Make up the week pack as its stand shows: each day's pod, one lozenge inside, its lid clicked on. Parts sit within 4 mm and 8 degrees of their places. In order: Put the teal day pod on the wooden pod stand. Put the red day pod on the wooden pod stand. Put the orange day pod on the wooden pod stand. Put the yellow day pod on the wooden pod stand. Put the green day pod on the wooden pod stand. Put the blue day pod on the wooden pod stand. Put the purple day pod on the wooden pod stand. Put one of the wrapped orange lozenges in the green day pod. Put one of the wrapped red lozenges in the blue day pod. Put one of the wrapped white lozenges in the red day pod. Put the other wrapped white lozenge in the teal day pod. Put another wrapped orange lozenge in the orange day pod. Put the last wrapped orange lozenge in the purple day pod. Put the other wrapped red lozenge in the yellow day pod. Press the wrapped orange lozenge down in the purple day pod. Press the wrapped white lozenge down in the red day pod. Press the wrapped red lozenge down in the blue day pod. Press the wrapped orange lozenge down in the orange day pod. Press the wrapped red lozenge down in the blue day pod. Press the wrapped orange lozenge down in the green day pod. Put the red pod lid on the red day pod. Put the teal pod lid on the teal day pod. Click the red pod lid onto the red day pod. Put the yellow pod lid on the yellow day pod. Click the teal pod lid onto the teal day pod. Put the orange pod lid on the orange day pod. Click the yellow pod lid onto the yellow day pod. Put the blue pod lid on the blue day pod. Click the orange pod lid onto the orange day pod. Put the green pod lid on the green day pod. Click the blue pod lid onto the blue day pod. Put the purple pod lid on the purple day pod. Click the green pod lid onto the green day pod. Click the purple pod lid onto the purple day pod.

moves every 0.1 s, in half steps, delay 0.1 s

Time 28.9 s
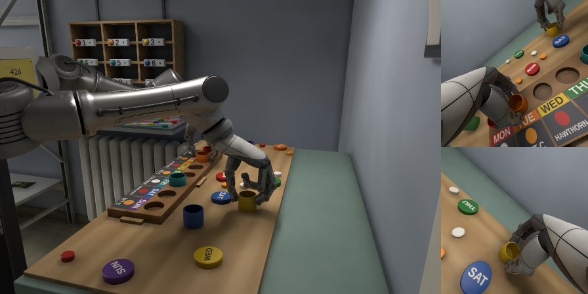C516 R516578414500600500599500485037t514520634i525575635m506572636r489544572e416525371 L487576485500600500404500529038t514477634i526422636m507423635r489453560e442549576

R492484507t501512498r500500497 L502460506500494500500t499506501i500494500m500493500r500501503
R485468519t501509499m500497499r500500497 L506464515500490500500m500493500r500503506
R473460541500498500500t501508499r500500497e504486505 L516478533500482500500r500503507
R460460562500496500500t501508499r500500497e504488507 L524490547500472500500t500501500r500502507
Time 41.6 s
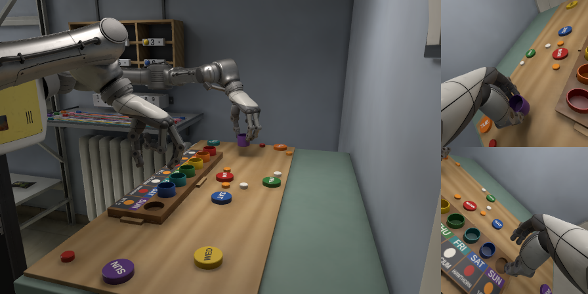C516 R465556409500600500599500487052t513516634i526585636m507584635r489544569e391513338 L518566507500600500431500572035t514476634i526425636m507425635r489455564e439526588

R468494405500516500500 L450480408500494500500t500488498r500499497
R468498407498516501500 L448492409500492500500t500488498
R468500407498516501500r500500501 L449498411500492500500t500489498r500499499
R468498407500516500500 L449500411500494500500t500489498
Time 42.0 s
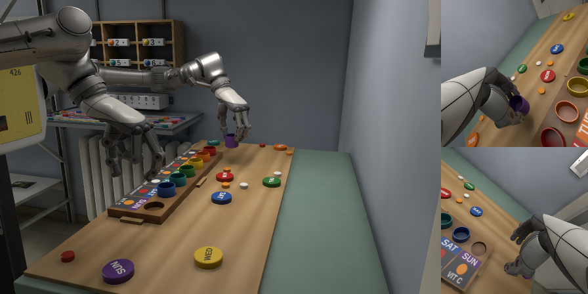C516 R458555388501600500597499475051t513517634i526585636m507584635r489544571e376511328 L507564487500600500427500568035t514476634i526424636m507425635r489454561e445529580

R468498405501518502500 L451498410498494501500t500488498
R468498405500518500500 L451498410498494501500t500488498
R468500407498516501500 L449498411500494500500t500488498
R468498412498514501500 L449498411500494500500t500488498
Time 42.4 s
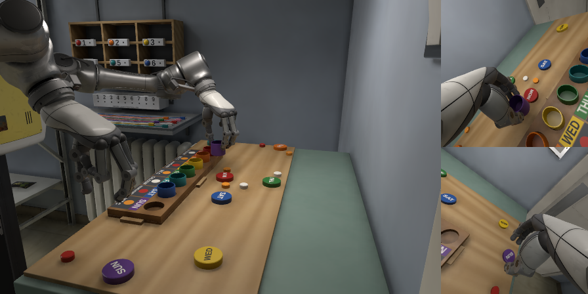C516 R452555367500600500593500463051t513517634i526585636m507584635r489544571e359509321 L497564467500600500423500564035t514476634i526424636m507425635r489454561e452534567

R474498426500512500500 L451498410500494500500t500488498
R480498447500510500500 L449498413500494500500t500488497e530510412
R489500470498506501500 L449498413500492500500t500488497e527506409
R495502489 L452498414500492500500t500489497e523508408
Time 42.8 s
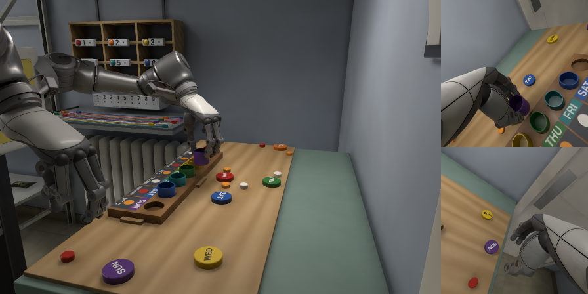C516 R447555354500600500590500456051t513517634i526585636m507584635r489544571e350507319 L486563447500600500420500560035t514476634i526424636m507425635r489454561e459537549

R498500499500502500500 L452500414500494500500t500489498e517510403
L451498412498494501500t500489498e512508400
L449498413498494501500t500489498e507504398
L450498415500494500500t500488498e502504401
